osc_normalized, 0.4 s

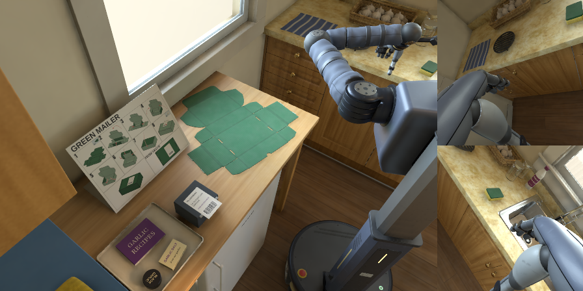R 465 -397 1184, 0 0 -100, 100 0 0, 96, tips 15 -12 123, 21 106 124, 4 106 125, -13 107 122, -28 104 102. L 506 28 1158, 0 0 -100, -100 0 0, 96, tips 15 12 123, 21 -106 124, 4 -106 125, -13 -107 122, -28 -104 102. Base. Camera -737 506 1957, 64 12 -76, 19 -98 0

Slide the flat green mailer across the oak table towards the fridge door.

[0.002, 0.000, 0.000, 0.000, 0.000, 0.000, -1.00, 0.000, 0.000, 0.000, 0.000, 0.000, 0.000, 0.000, 0.000, 0.000, 0.000, 0.000, 0.000, 0.000, 0.000, 0.000, 0.000, 0.006, 0.000, 0.000, 0.000, 0.000, -1.00, 0.000, 0.000, 0.000, 0.000, 0.000, 0.000, 0.000, 0.000, 0.000, 0.000, 0.000, 0.000, 0.000, 0.000, 0.000, -0.002, 0.000, 0.261]
